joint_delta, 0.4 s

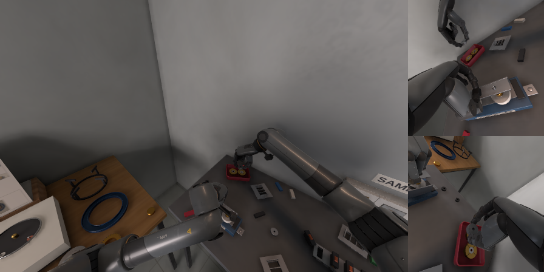R joints 56 38 -42 78 84 -69 -36, 662 -81 125, 1 0 -100, 28 96 0, 11, tips 17 27 123, 25 65 125, 6 45 64, -14 43 56. L joints 20 28 -52 126 4 -86 51, 467 9 80, 3 -2 -100, -96 26 -4, 3, tips 17 -32 107, 25 -58 109, 6 -45 63, -14 -43 56. Torso joints 695. Base. Camera 138 16 620, 83 15 -54, 18 -98 0

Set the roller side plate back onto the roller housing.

R500500500501500500500489t503508498i499490497m500500500r500500500 L492502493489491517502497t501494498i499506497m500500500r500500500 B500500500
